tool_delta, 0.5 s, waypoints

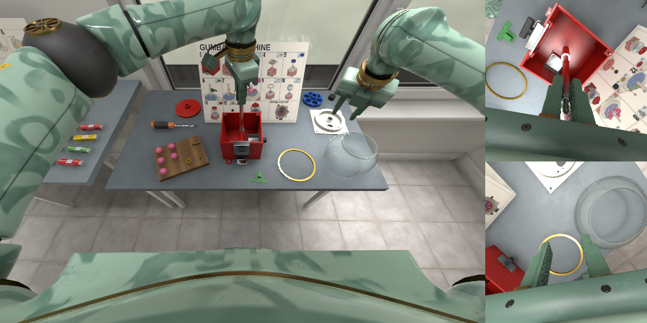R 301 339 365, 10 98 18, 87 0 -49, 40. L -5 326 410, -1 100 0, -39 0 92, 12. Base. Head 0 60. Camera 559, 0 86 50, 100 0 0

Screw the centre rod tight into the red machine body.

R500500500 L498500500500500621488 B500500500
